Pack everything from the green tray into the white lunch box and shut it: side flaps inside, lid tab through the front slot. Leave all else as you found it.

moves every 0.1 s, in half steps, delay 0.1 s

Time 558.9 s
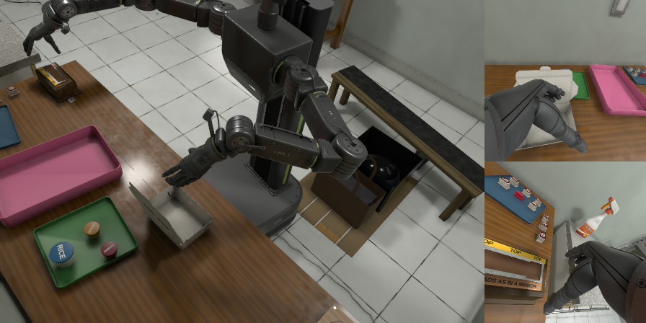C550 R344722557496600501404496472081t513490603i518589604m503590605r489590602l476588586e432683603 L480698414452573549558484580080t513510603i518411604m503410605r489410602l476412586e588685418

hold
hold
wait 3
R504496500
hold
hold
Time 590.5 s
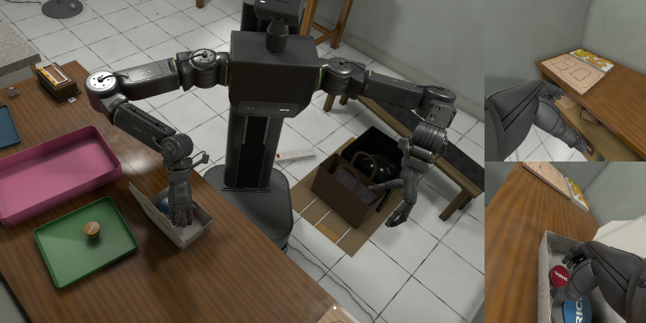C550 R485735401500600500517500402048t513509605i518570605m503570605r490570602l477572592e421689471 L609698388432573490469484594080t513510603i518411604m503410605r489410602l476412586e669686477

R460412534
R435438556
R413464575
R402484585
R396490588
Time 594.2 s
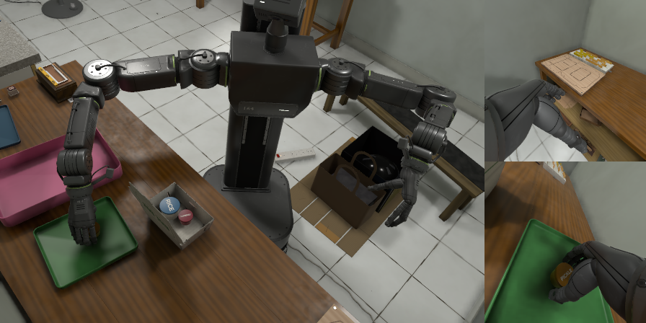C550 R423742387500600500520500402054t513506605i518572605m503572605r490572602l477574592e417690483 L609698388432573490469484594080t513510603i518411604m503410605r489410602l476412586e669685478

Rt500512500i500488500m500488500r500488500l500489500
Rt500511500i500489500r500490500l500490500
Rt500503500i500494500m500494500r500495500l500496500
Rt500501499i500499499m500499499r500496500l500495500
Rt500507498i500497499m500498499
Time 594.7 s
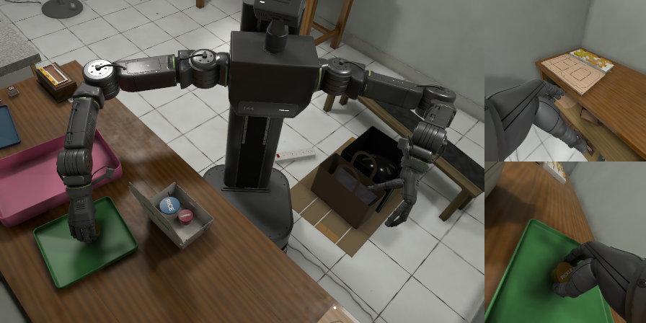C550 R423742387500600500520500402032t513515605i518560606m503560606r490558602l477560592e417690483 L609698388432573490469484594080t513510603i518411604m503410605r489410602l476412586e669685478

Rt501513498i500496499
R501490502i500495499m500497499
R501474502t501511498i500492499m500495499r500498500l500498500
R501452504t500511498m500493499r500497500
R504428507i499491499l500498500
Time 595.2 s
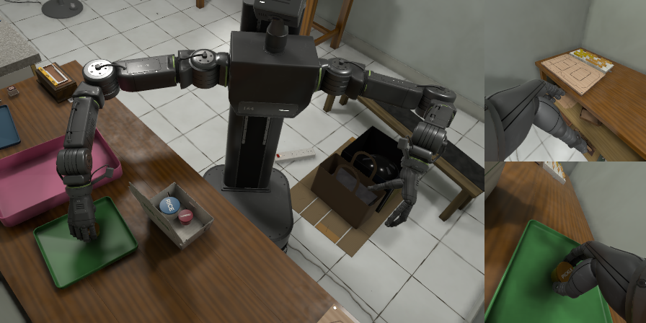C550 R423740387500600500520500402029t513518604i518560605m503560605r490555602l477556592e417689484 L609698388432573490469484594080t513510603i518411604m503410605r489410602l476412586e669685478

R514420527500506500500i499492498
R529426556500514500500
R542444588500524500500
R552460608500528500500
R557472617499532498500e494498602 Le501500498
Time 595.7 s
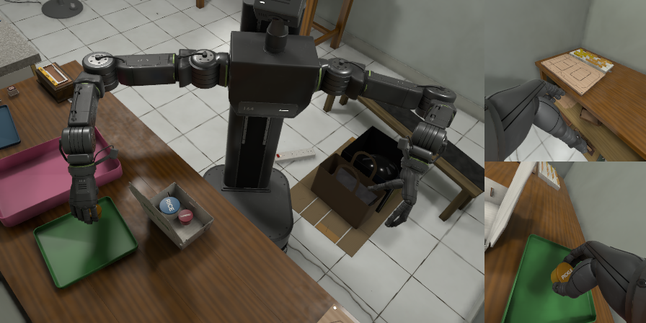C550 R428726397499600500511500401028t513518605i517559605m503559606r490553602l477555592e415686496 L609698388432573490469484594080t513510603i518411604m503410605r489410602l476412586e669685478

R560478620499532498500e498502601
R570480613499530498500e503504582
R586476596499528496500e505504559
R603474562494522495500e501500516
R614474521492512494500e496498466
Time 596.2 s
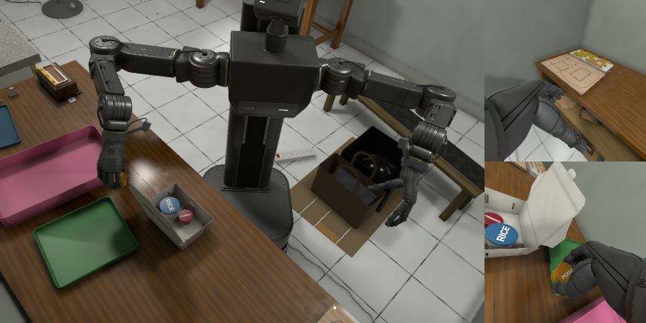C550 R443720419500600498488498401029t513518605i517559605m503559606r490553602l477555592e415687512 L609698389432573490469484594080t513510603i518411604m503410605r489410602l476412586e669685478

R620478482490508495500
R620484455492510494500
R603492447494514495500
R580500452497516497500
R555504461499516498500
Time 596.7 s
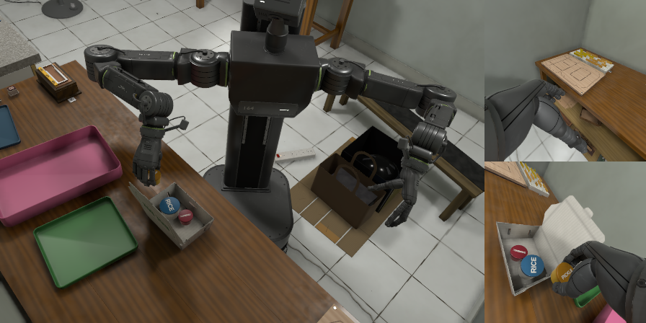C550 R466717413502600492479493402028t513518605i517559605m503559606r490553602l477555592e416685489 L609698388432573490469484594080t513510603i518411604m503410605r489410602l476412586e669685478

R541506467502516499500e519474422
R535508469502516499500e523436435
R537510462502520501500e535416425
R545516447504530501500e554402405
R554522434507540502500e579400384
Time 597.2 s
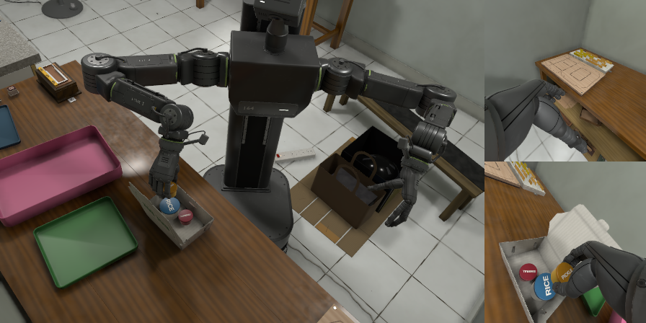C550 R476719405502600493466494406028t513518605i517559605m503559606r490553602l477555592e422674472 L609698388432573490469484594080t513510603i518411604m503410605r489410602l476412586e669685478

R560526427509544502500e603408374
R559524431509542502500e607426388
R550520444506534500500e598444413
R535514463504524501500e575460443
R518506482
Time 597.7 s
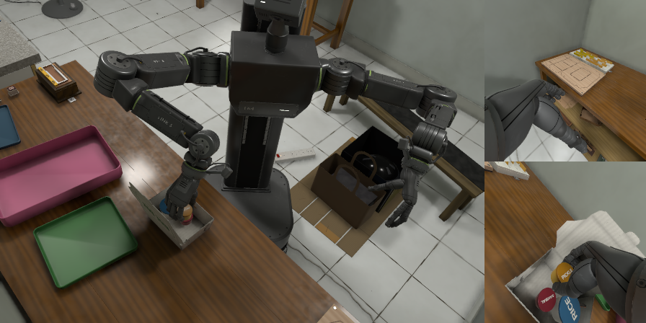C550 R488724391500600500441500419028t513518605i517559605m503559606r490553602l477555592e442658451 L610698388432573490469484594080t513510603i518411604m503410605r489410602l476412586e669685478

R507500494500506500500
hold
hold
hold
hold
hold
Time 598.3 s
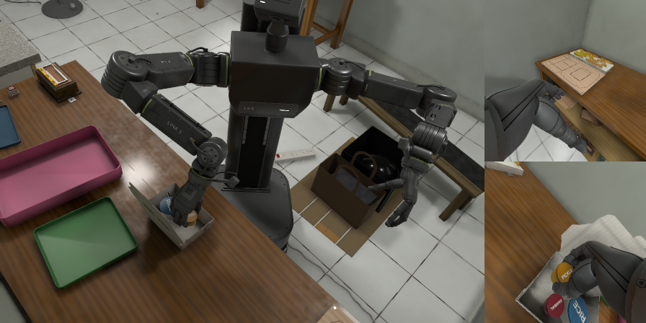C550 R489725389500600500438500422028t513518605i517559605m503559606r490553602l477555592e444657449 L610698388432573490469484594080t513510603i518411604m503410605r489410602l476412586e669685478

R497500503
hold
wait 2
R499516502e507496496
R497534503e514494492
R497556503e516504483
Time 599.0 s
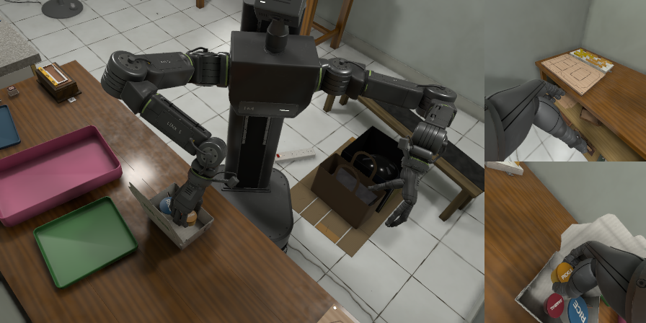C550 R489726389500600500438500422028t513518605i517559605m503559606r490553602l477555592e445656449 L609698388432573490469484594080t513510603i518411604m503410605r489410602l476412586e669685478

R498568501e514520477
R498570501e512528476
R499564502
R499546502
R499528502
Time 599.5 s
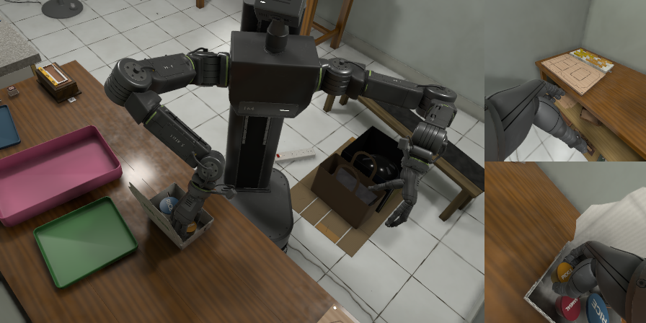C550 R489740389500600500438500422028t513518605i517559605m503559606r490553602l477555592e447661445 L610698388432573490469484594080t513510603i518411604m503410605r489410602l476412586e669685478

R499512502
hold
hold
hold
Rt499506499i500497500m500497499 L490498478t500495501i500505501m500506500r500506500l500504502
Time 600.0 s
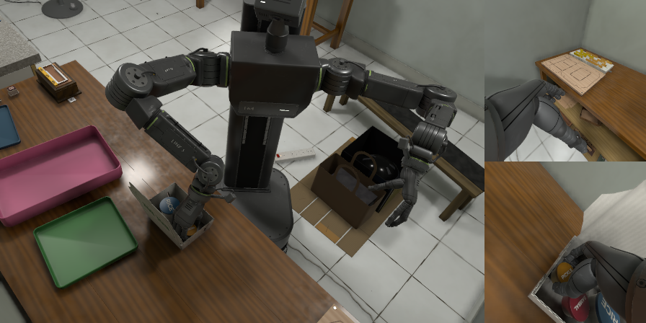C550 R489743389500600500438500422028t513518605i517559605m503559606r490553602l477555592e447662444 L610698388432573490469484594080t513510603i518411604m503410605r489410602l476412586e669685478

Rt500501500i500500501m500499500 L481498456t500489501i500511501m500511500r500511500l500508504
Rt500499500i500501500m500501500r500501500l500501500 L473498437t500489501i500513501m500512500r500512500l500508504
Rt500499500i500501499m500502500r500502500l500502500 L473500435t500488500i500511500m500512500r500512500l500506503
Rt500498500i500502499m500502500r500503500l500503500 L481500456t500489500i500511500m500512500r500512500l501507502
R499498502t500498500i500503500m500503500r500504500l500504500 L490498478t500488500i500511500m500512500r500512500l501511502
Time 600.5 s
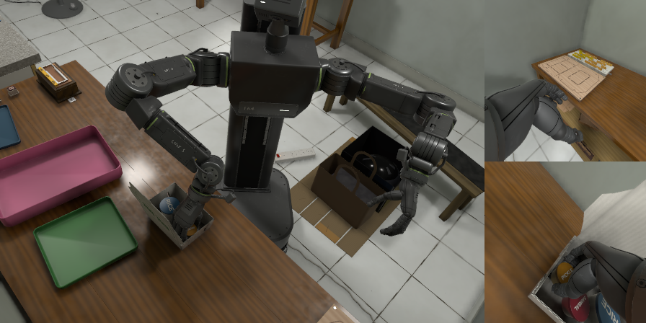C550 R489743389500600500438500422033t513515605i518561605m503561606r490555602l477557592e447662444 L605698377432573490469484594053t513494605i518428606m503428605r490428602l477423591e664685467

R499484502t500493499i500508500m500508499r500513500l500511500 Lt500493500i500507500r500507500
R501466502m500508499r500513500l500514500 Lt500490499m500502499r500505500l500508500
R501444502t500496500i500505500r500510500 Lt500501500i500503500m500502500r500502500l500501500
R501424502i500502500e494464523 Lt500497500i500503500m500503500r500503500l500504500
R499404504499500498500e489458532 Lt501489498i500508498m500504499
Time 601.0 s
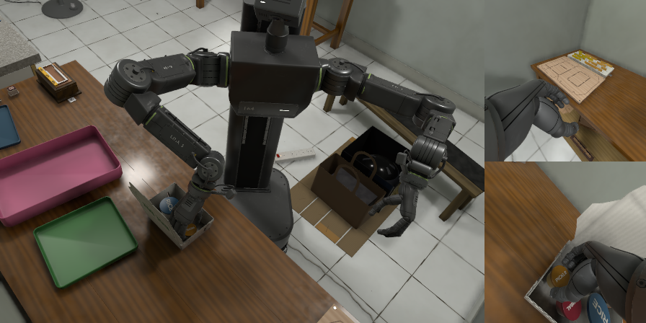C550 R489735389500600500438500422048t512509604i518569605m503570605r490569602l476571592e446659447 L605698376432573490469484594036t513486604i518437606m503436605r490436602l477433592e664685466

R499390511498498494500e481456543 Lt500499500i500501500m500501500l500501500
R499388525496492485500e459468560 Lt500494499i500503499m500502500l500501500
R498394538493488475500 Lt499504501i500497501m500500501
R497414540492486473500
R497436534495488476500
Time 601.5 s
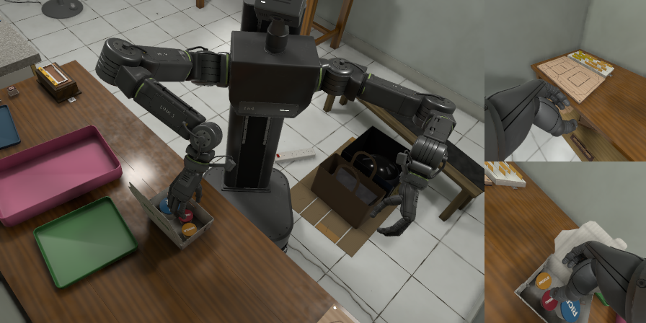C550 R489713394512599497442504418048t512509605i518569605m503570605r490570602l477572592e437653460 L605698376432573490469484594030t513482604i518439605m503438605r490438602l477436592e664685466

R498462521497492484500
R501482510
R501494504499498498500
hold
hold
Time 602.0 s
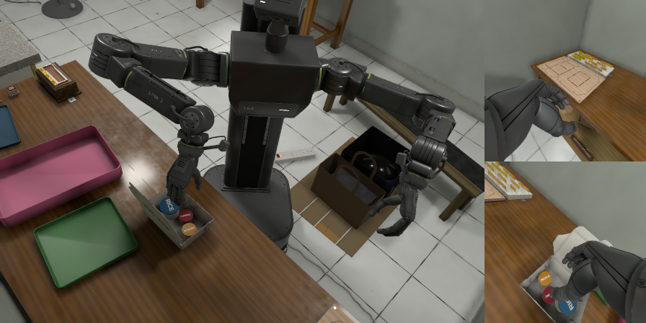C550 R489708397518598496446507416048t512509605i518569605m503570605r490570602l477572592e433654464 L605698376432573490469484594032t512483605i518438606m503438605r490438602l477436592e664685466

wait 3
L501500502
hold
hold
L501498502
hold
hold
B500501497
B500504490
B501509479
B501513468
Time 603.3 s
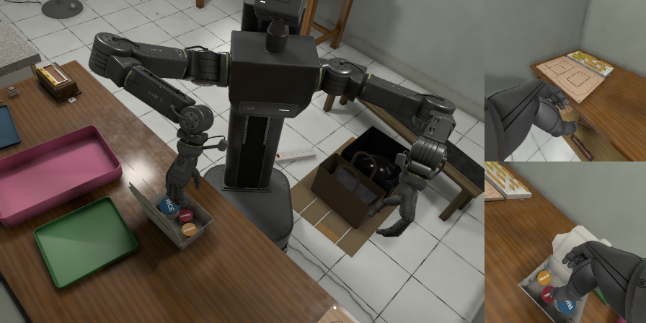C550 R488708398518598496444507417048t512509605i518569605m503570605r490570602l477572592e433654467 L603698375432573491471484594032t512483605i518438606m503438605r490438602l477436592e664685462

B501517458
B502521449
B503524440
B503527433
B503529428
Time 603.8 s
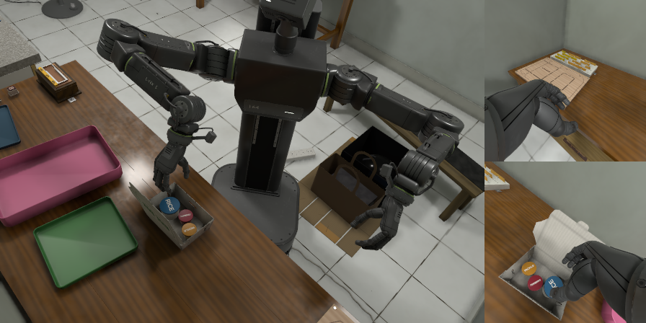C550 R477708409517598492430507429048t512509605i518569605m503570605r490570602l477572592e436654489 L586698365431573504489484598032t512483605i518438606m503438605r490438602l477436592e661685438

B503531424
B504531422
B504532421
B504531422
B503530425
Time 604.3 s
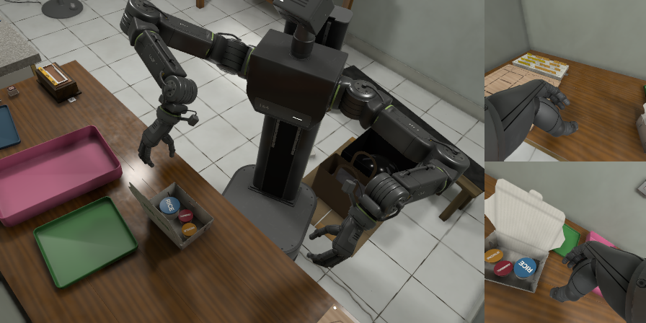C550 R464708430514598488412507452048t512509605i518569605m503570605r490570602l477572592e449654519 L556698357436573524517484597032t512483605i518438606m503438605r490438602l477436592e649685404

B503528429
B503526435
B502524442
B502520450
B501516460
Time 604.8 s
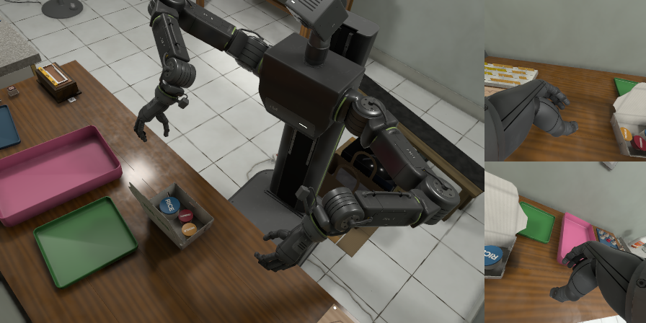C550 R459708450511598485403507475048t512509605i518569605m503570605r490570602l477572592e465654539 L530698356443573539541484590032t512483605i518438606m503438605r490438602l477436592e632685381

B501512470
B501508481
B500504491
hold
hold
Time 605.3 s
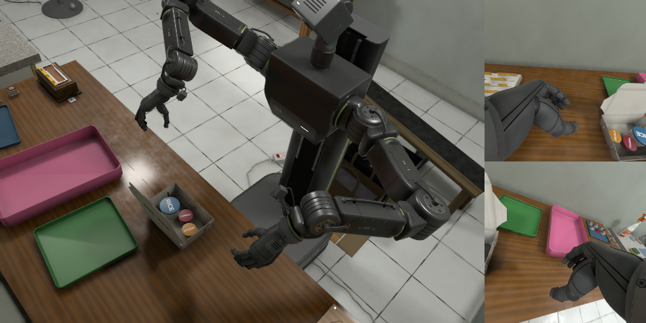C550 R458708457509598484402507483048t512509605i518569605m503570605r490570602l477572592e470654544 L521698358447573543548484586032t512483605i518438606m503438605r490438602l477436592e627685375

hold
hold
hold
R493496483493496496500t500506500i500495500m501495500r500495500l500497500 L479502505
R486492462486492493500 L454506508
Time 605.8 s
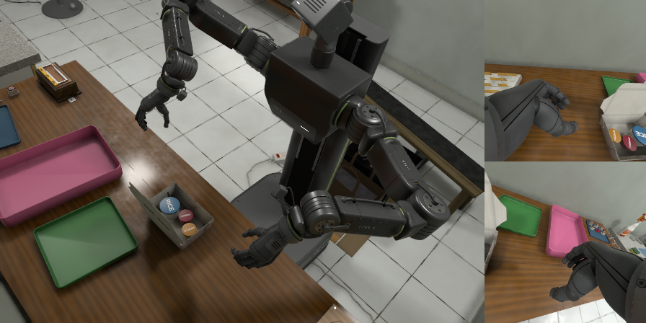C550 R458708457510598484402507483048t512509605i518569605m503570605r490569602l477571592e470654544 L521698358447573543548484586032t512483605i518438606m503438605r490438602l477436592e626685375

R471490432478486487500t500505500i500495500m500495500r500495500l500497499 L417510515
R462488410470482483500t500504500i500496500m500495500r500496500l500497499 L388516518
R456486396465480480500t500503500i500498500m500499500l500496500e483518454 L375522523500500500500
R456484391461480480500t500501500i500498500m500499500l500498500e484522447 L376528525
R455482388459480480500t500502500i500498500m500499500l500498500e483528440 L403534530
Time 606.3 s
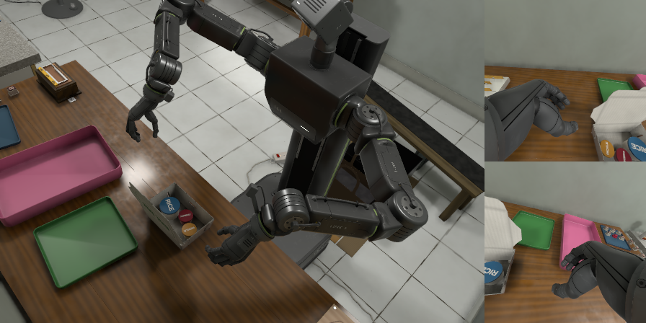C550 R451706440523592469405514470034t513516605i518562605m503563605r490562602l477565592e467657536 L501701361447573544548484586032t512483605i518438606m503438605r490438602l477436592e606686373

R455484388459480480500t500507499i500496500m500497500e482538433 L434538530
R458486386461480480500t500501500i501500500m500499500e482546424 L464528522
R466496389462480481500i500501500e485552419
R487514409473486487500t500497500
R505528436483494494500
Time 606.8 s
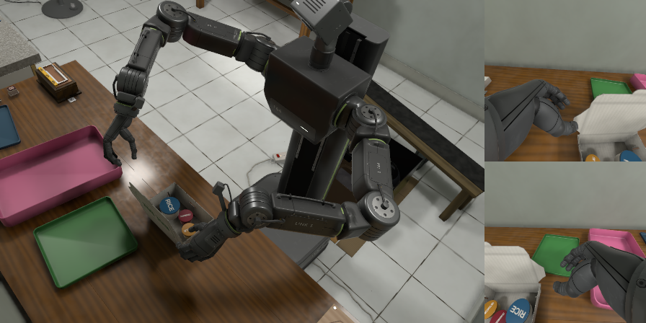C550 R443703415543576451414517452030t513518605i518561605m503562605r490562602l477564592e463666521 L489707365447573543548484586032t512483605i518438606m503438605r490438602l477436592e598688374

R515524465
R512512486496500500500 L504498502
hold
hold
hold
